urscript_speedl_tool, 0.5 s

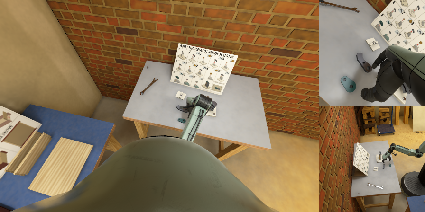R 199 808 461, -1 99 -16, 5 16 99, 46, tips 20 11 148, 20 100 148, 8 53 89, -14 48 80. Base. Camera 1709, 0 85 53, 100 0 0

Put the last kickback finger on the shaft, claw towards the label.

speedl(in_tool([0.003, 0.002, 0.013, 0.00, 0.00, 0.00]), a=5)
rq_move(152)
set_thumb([0.000, 0.000, 0.000])
set_index([0.000, 0.000, 0.000])
set_middle([0.000, 0.000, 0.000])
set_ring([0.000, 0.000, 0.000])
set_base([0.000, 0.000, 0.000])
